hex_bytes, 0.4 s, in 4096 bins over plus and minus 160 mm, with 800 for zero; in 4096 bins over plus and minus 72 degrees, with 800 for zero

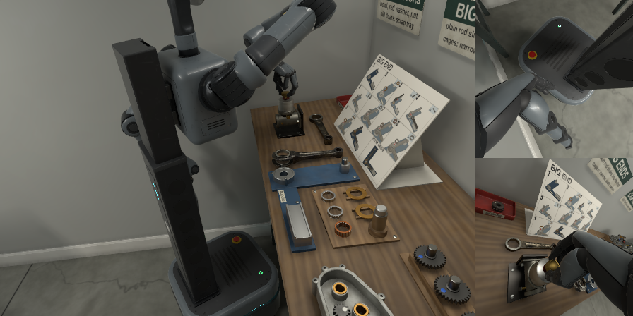R 127 477 1164, 0 100 0, 82 0 -57, 21, tips 16 29 123, 25 65 124, 6 66 124, -13 42 57. L -390 1032 1172, -64 66 -40, -74 -67 8, 96, tips 17 13 122, 29 -106 123, 6 -107 125, -18 -107 121. Base. Camera 1501, -6 54 84, 99 12 0

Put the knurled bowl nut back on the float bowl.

80680580B7F8812D4EEFE800800800800800800800800800800800800800800800800800800000800800800800800800800800800800800800800800800
